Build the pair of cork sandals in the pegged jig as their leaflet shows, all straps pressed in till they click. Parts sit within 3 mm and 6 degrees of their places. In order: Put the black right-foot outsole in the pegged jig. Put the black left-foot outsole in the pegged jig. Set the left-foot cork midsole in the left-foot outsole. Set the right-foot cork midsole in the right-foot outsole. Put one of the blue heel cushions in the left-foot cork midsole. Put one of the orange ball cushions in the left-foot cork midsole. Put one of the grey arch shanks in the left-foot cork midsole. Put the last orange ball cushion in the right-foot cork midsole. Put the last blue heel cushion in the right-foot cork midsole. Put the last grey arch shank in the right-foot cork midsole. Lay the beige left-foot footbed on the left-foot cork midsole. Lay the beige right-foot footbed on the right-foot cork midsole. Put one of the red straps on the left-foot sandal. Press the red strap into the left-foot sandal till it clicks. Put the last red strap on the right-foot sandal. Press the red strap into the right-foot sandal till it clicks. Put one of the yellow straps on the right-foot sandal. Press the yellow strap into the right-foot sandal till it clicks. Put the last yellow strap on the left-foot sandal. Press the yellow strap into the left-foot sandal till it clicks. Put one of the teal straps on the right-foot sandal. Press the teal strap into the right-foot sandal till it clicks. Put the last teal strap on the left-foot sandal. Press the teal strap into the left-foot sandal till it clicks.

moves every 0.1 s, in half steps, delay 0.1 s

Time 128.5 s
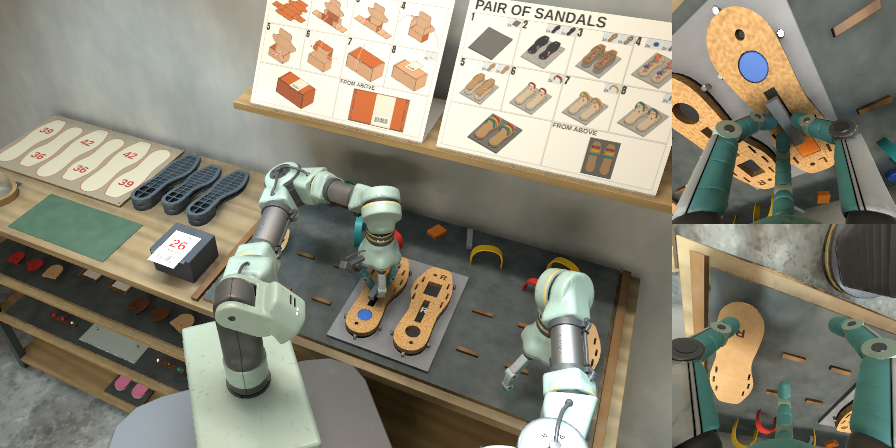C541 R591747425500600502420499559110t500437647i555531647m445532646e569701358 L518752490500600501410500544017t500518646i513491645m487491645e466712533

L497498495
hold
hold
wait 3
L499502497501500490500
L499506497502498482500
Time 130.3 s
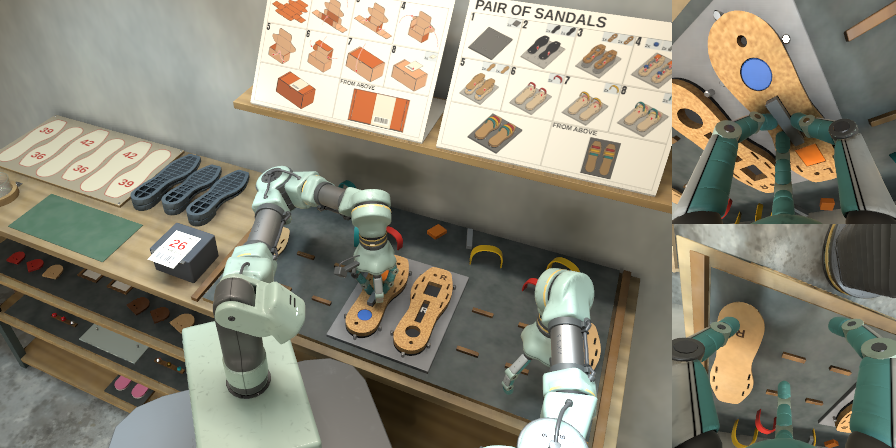C541 R591747425500600502420499559110t500437647i555531647m445532646e569701358 L517755489507600496411508544016t500517645i513491645m487491645e461715534

L506502496513500525500
hold
L501500498
hold
hold
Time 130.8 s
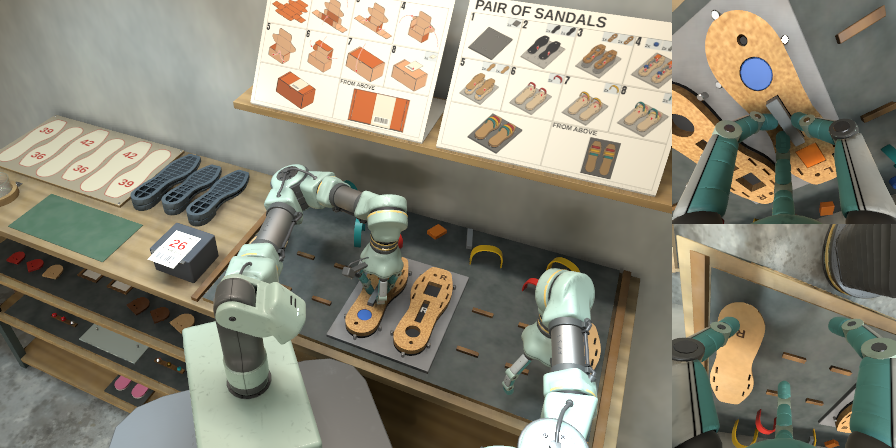C541 R591747425500600502420499559110t500437647i555531647m445532646e569701358 L518755489495600502411494544016t500518646i513491645m488491645e470713532

L499500497
Lt500498500i499501500m500501500
Lt500499500i500499500m500500501
Lt500501500i501499500m499499500
Lt500501499i502499500m498499500
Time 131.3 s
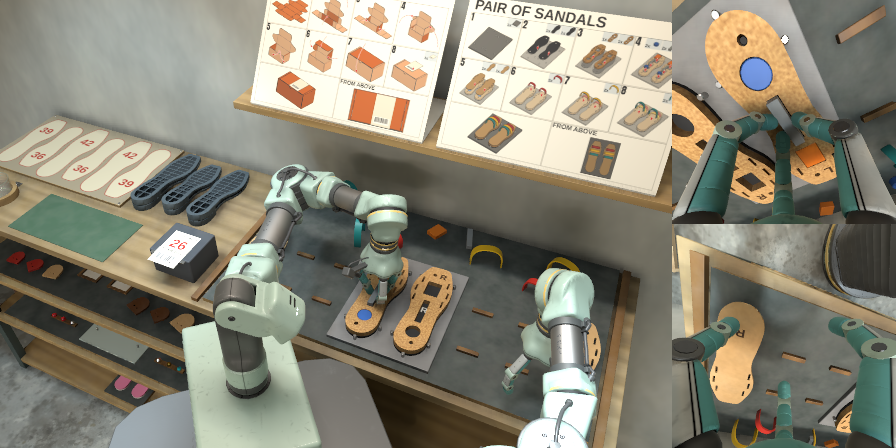C541 R591747425500600502420499559110t500437647i555531647m445532646e569701358 L518755489495600502411494544017t500518646i513491645m488491645e470713532

L499496497
L499490497
L499482497
L499474497
L499474497
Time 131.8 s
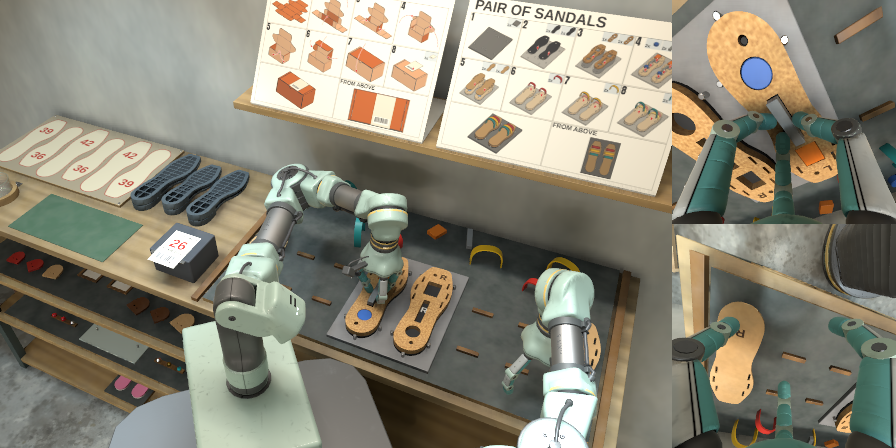C541 R591747425500600502420499559110t500437647i555531647m445532646e569701358 L518754489494600502411494544020t500520646i514490645m486490645e470712532

hold
hold
hold
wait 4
L496506501494500481500e456514511
L493512502489502465500
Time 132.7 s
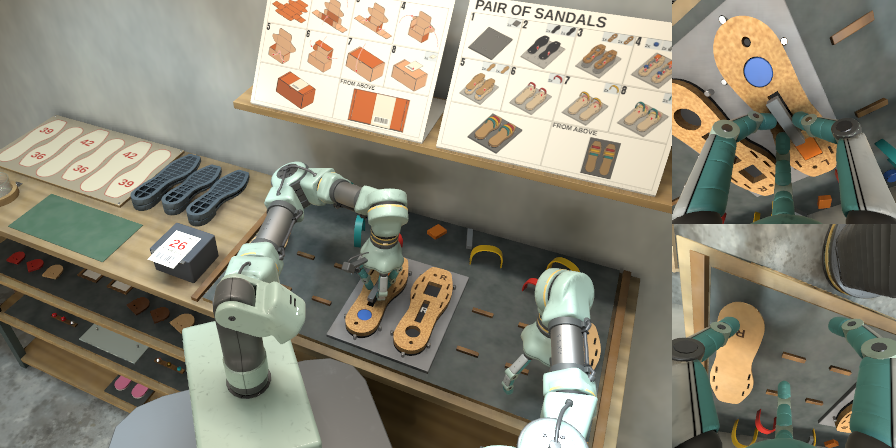C541 R591747425500600502420499559110t500437647i555531647m445532646e569701358 L518752489495600502411494544020t500520646i515490645m486490645e470711532

L491516503489502465500
L494512500493502477500
L497506495
L499502491498500499500
L498500493495500503500
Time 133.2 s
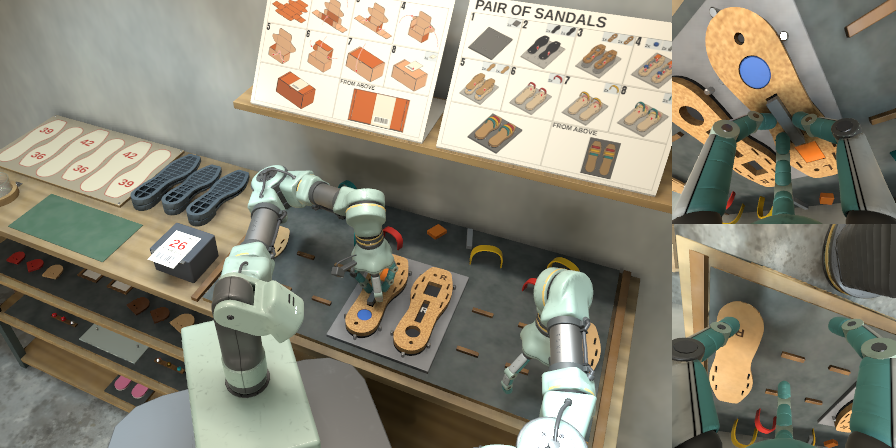C541 R590747425501600502420499559110t500437647i555531647m445532646e569701358 L517755489512599497412513545020t500519645i515490645m486490645e458715534

L497500497492500504500
L496500501492500504500t500501501
L495500503496500505500
L500502500506500515500
L505504497513500525500
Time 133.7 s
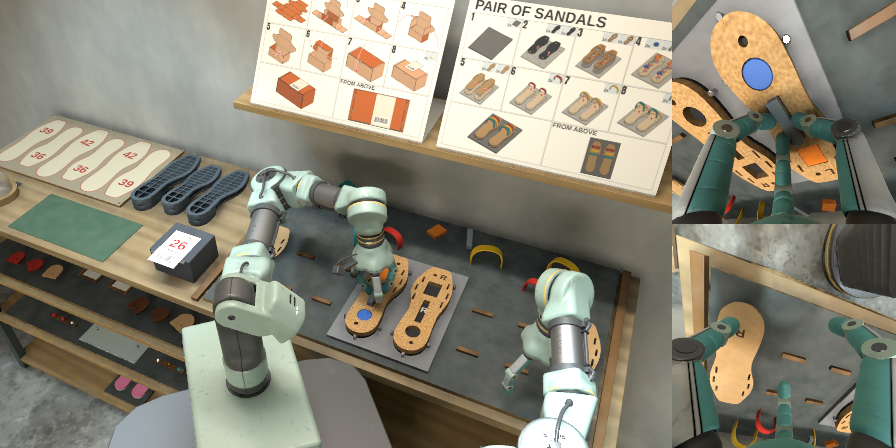C541 R591747425500600502420499559110t500437647i555531647m445532646e569701358 L517755489510599493411512545019t500518645i515490645m486490645e458715534

L506504494513500525500t500503501
L504502495
Lt500502501
hold
hold
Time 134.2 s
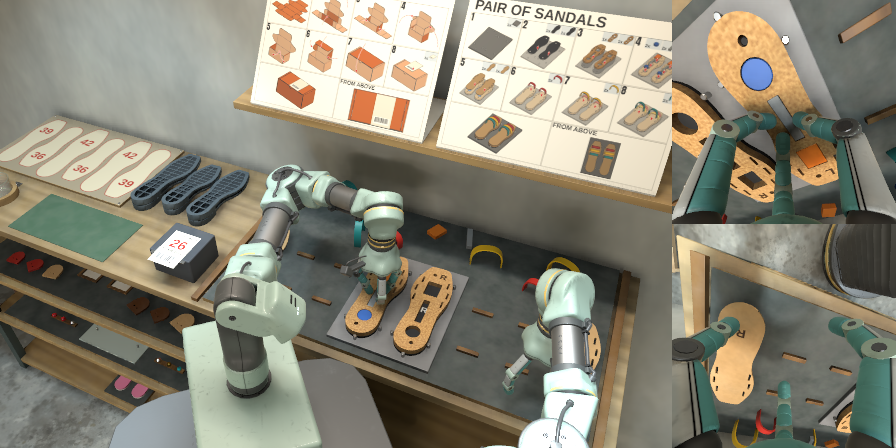C541 R591747425500600502420499559110t500437647i555531647m445532646e569701358 L518755489497600499411498545020t500520646i515490645m486490645e467713533

hold
Lt500508502i504498501m495498501
Lt500510502i506498501m494497501
Lt500511502i506498501m493497501
L498500499t500509502m494497502
Li502499501m494498502
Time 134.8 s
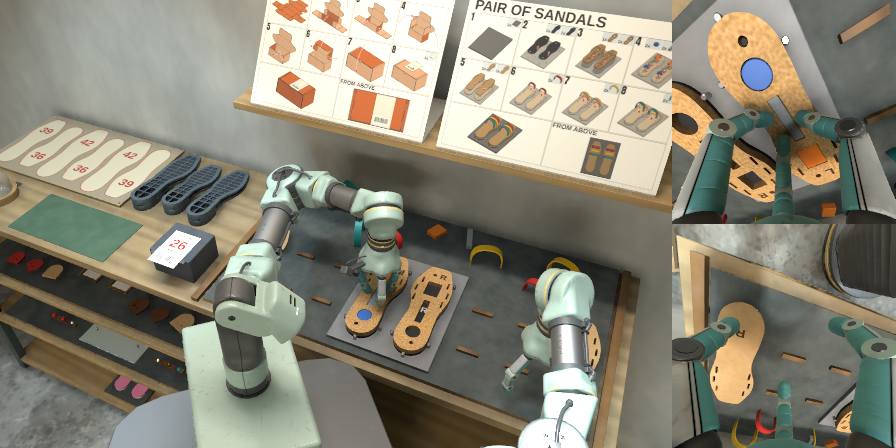C541 R591747425500600502420499559110t500437647i555531647m445532646e569701358 L518755489498600499411498545030t500525646i519488646m482488645e467713533

Lt500506501
Lt500504501m494498502
Li501500500
Lt500501500i499500500m497499501
Lt500495498i495503498m504503499
L498498499t500494498
L498492499
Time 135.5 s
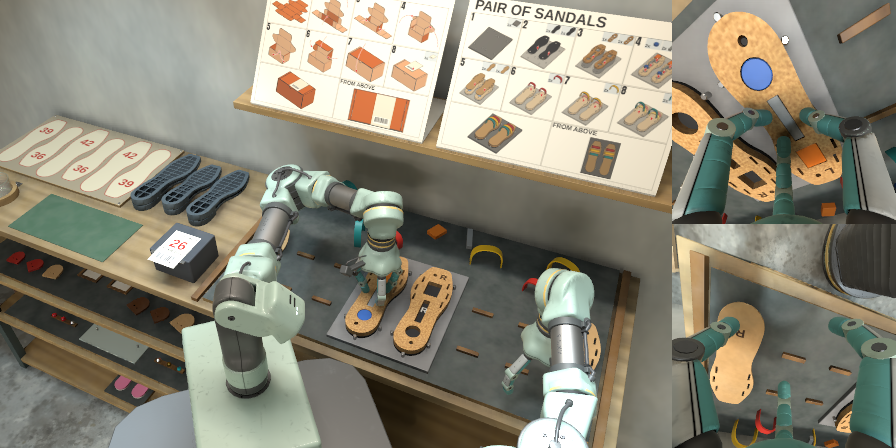C541 R591747425500600502420499559110t500437647i555531647m445532646e569701358 L518755489498600499411499545032t500527646i519489646m480488646e467713533

L497482497t500499501i504498501m497498501
L499474497m495497502
L499476497
L499484497t500501500
hold
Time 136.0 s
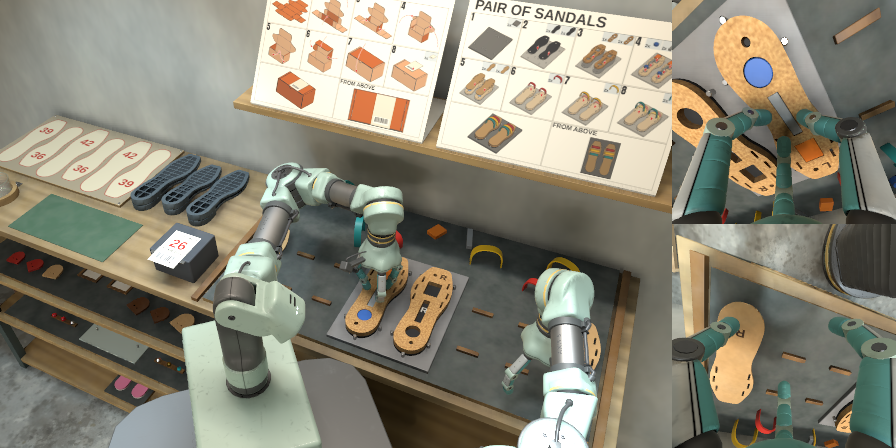C541 R591747425500600502420499559110t500437647i555531647m445532646e569701358 L518752489498600499411498545034t500525647i521488646m478487647e467712533

hold
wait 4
L512496508504506501500t500507500i506496500m494497499
L527496522507512504500
L545494536510522508500
L557496549511528510500
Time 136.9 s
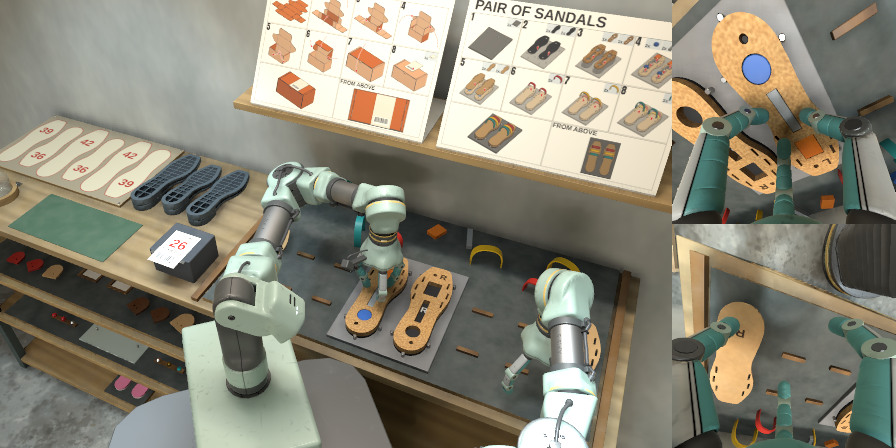C541 R591747425501600502420499559110t500437647i555531647m445532646e569701358 L519751490497600500412497547043t500531646i525485646m474485646e469711532

L573494560515534513500
L583494572518540516500
L595496587518546521500
L602500600518552523500
L598508615509556522500
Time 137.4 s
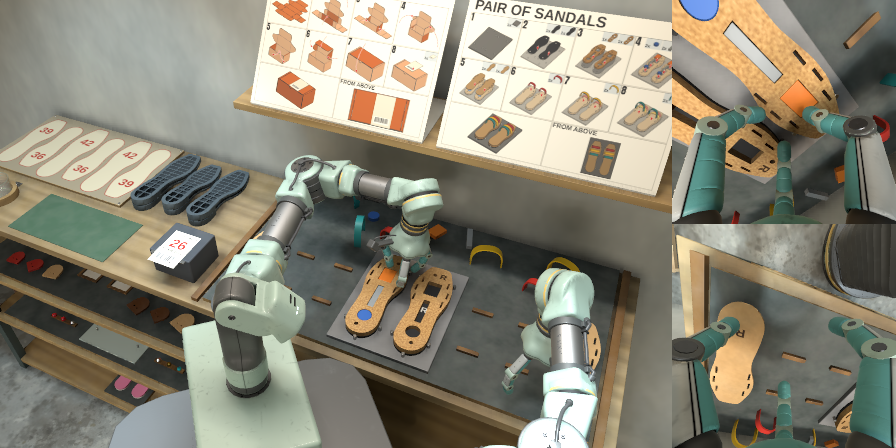C541 R591747425501600502420499559110t500437647i555531647m445532646e569701358 L534751504488599511427483566048t500533646i528484646m472484646e480704528

L588514627500558519500
L571516634489558507500
L556516635480554496500
L541512622475548485500
L531510608475542481500
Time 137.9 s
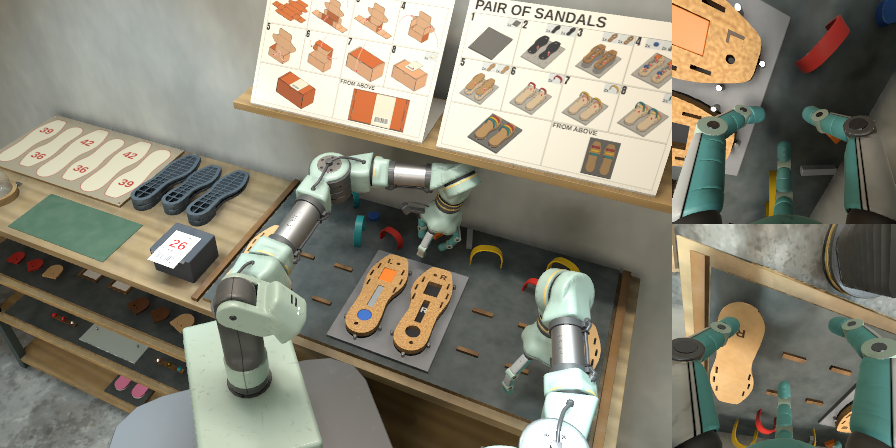C541 R591747425500600502420499559110t500437647i555531647m445532646e569701358 L552754530483597516461478589049t500533646i528484646m472484646e491699523

L526508585477534480500
L521510568483528482500
L516512547488520485500
L510512533491516489500
L504508518
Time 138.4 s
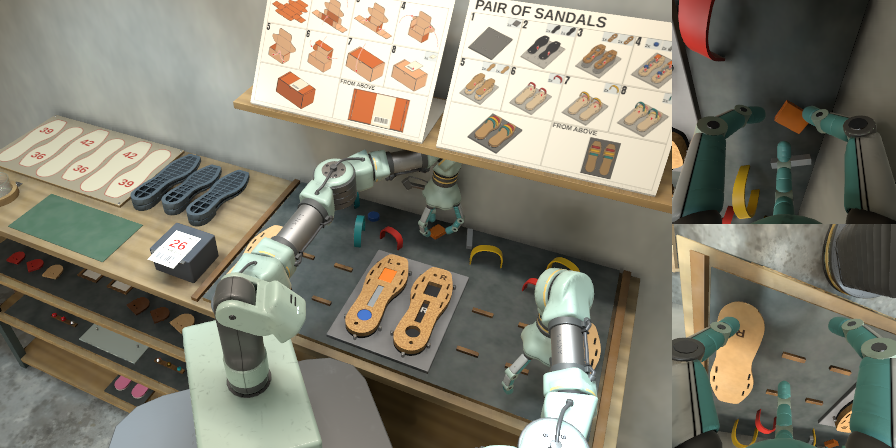C541 R591747425501600502420499559110t500437647i555531647m445532646e569701358 L559757548497600502482497598049t500533646i528484646m472484646e494703522

L502502507
hold
hold
hold
hold
hold
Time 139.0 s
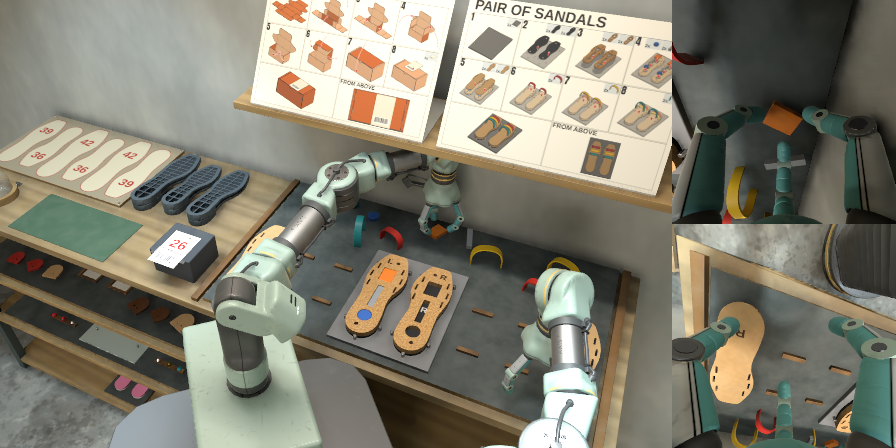C541 R591747425500600502420499559110t500437647i555531647m445532646e569701358 L560758550500600500486500599049t500533646i528484646m472484646e495704522

hold
L497504495
L497512495
L496516492
L496514494
L497508495
hold
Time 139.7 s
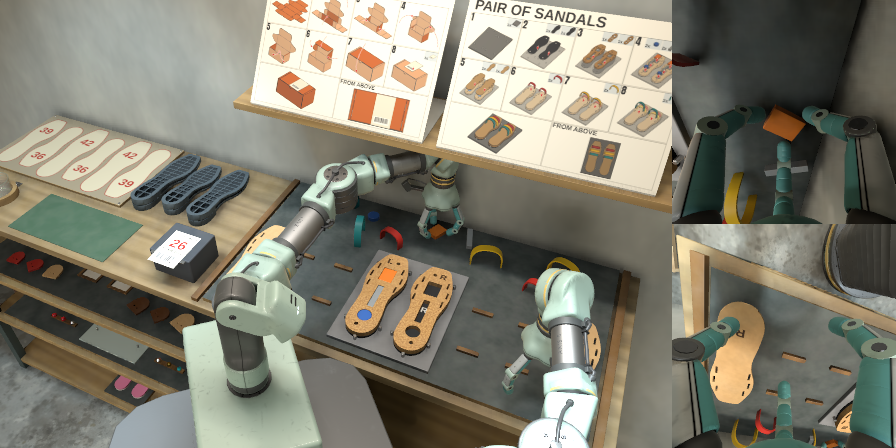C541 R591747425500600502420499559110t500437647i555531647m445532646e569701358 L559761550500600500486500599049t500533646i528484646m472484646e494706522

hold
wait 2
Lt500496500i497502500m503501500
Lt500489500i491506500m509505500
Lt500489500i491506500
Lt500493500i494504500
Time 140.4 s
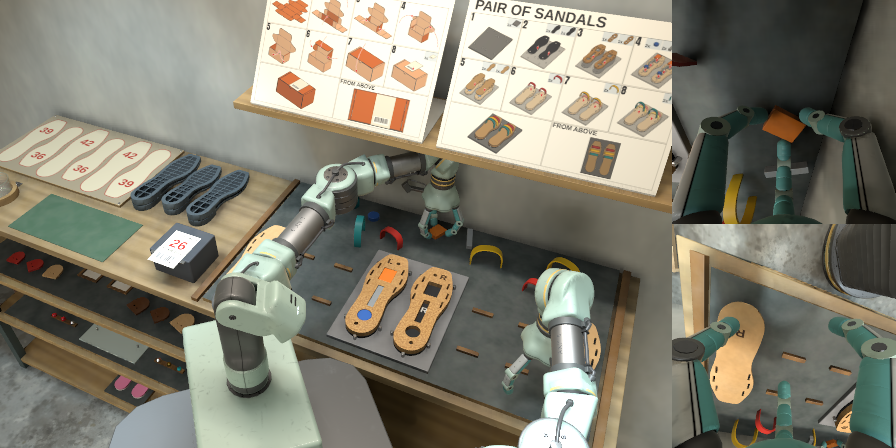C541 R591747425500600502420499559110t500437647i555531647m445532646e569701358 L560762550500600500486500599038t500526647i524486646m476486646e494706522

Lt500499498i497502498m503502498
Lt500497498i494503497m506503497
Lm505503497
Li496502498
Lt500496498
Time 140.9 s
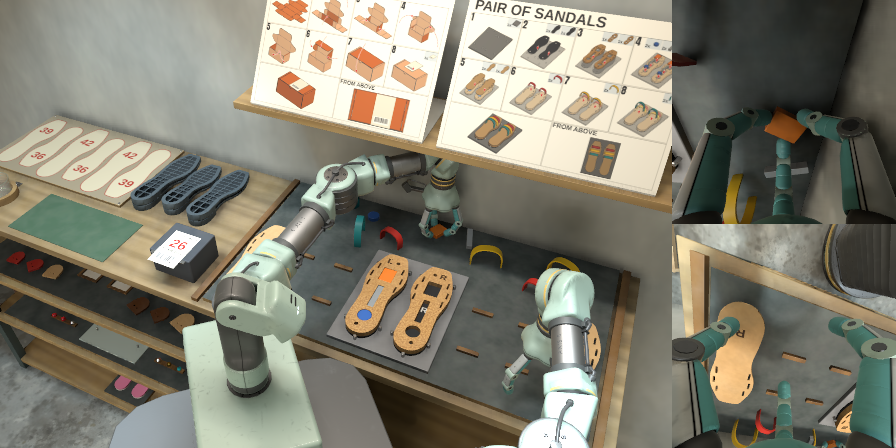C541 R591747425500600502420499559110t500437647i555531647m445532646e569701358 L560762550500600500486500599034t500526646i521488646m478487646e494706522

hold
Lm503504499
hold
hold
hold
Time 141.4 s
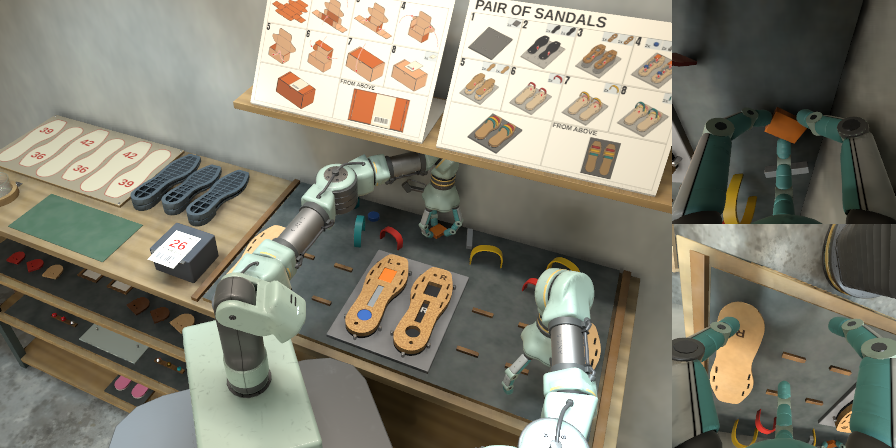C541 R591747425500600502420499559110t500437647i555531647m445532646e569701358 L560762550500600500486500599034t500525646i521488645m478487646e494706522

hold
L495496496
Li498503499m504504498
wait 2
L497488491501500498500
L497480484503498497500
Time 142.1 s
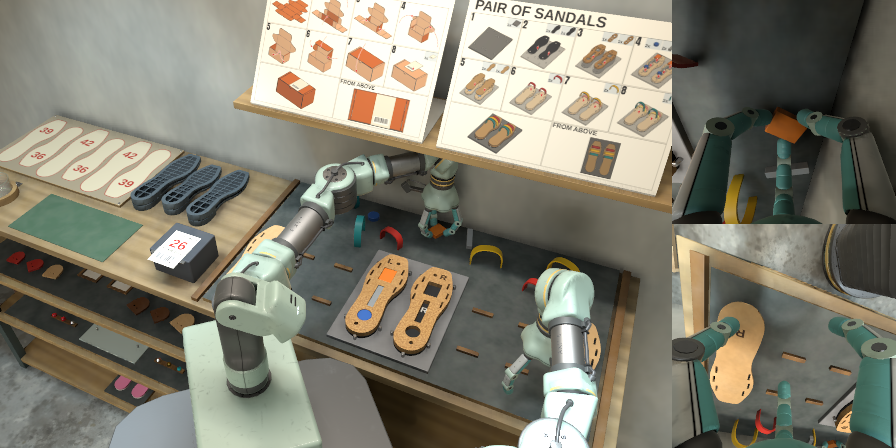C541 R591747425500600502420499559110t500437647i555531647m445532646e569701358 L559762550500600500486500599034t500526646i521488645m478487646e494706522

L493474470508494494500
L491472459513490492500
L488472441519486487500
L487474426522482484500
L484474408525478483500
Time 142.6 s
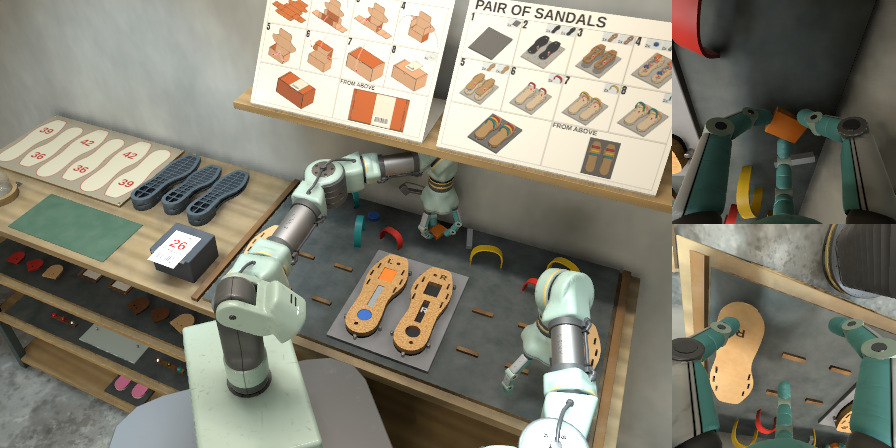C541 R591747425500600502420499559110t500437647i555531647m445532646e569701358 L558758544504600507482494598034t500526646i521488645m478487646e487705526

L481472392523474480500
L478466377516470484500
L477460368504468489500
L477466368490468499500i498502499m503505498
L479476375479472506500
